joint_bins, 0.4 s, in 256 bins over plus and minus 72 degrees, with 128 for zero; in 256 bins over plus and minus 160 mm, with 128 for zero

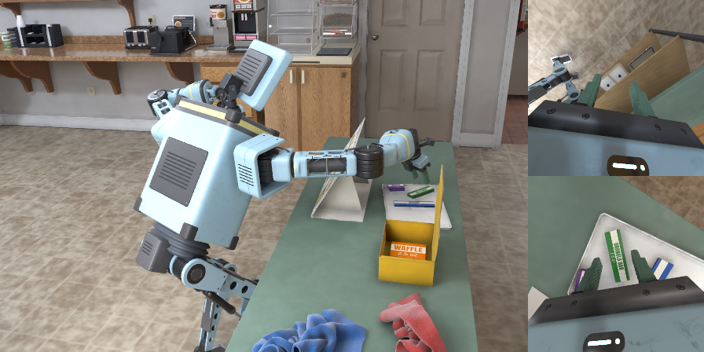R joints 128 56 -98 72 -99 64 -147, 683 -475 75, 43 -9 -90, -23 -97 -1, 51. L joints 149 75 -98 132 -80 87 -53, 412 305 160, 20 -10 -98, 91 -34 22, 50. Torso joints 310. Base. Camera -1038 -1485 952, 61 68 -40, 73 -68 -5

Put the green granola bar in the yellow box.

119 127 127 127 125 119 129 119 128 128 128 128 128 128 128 115 128 128 128 128
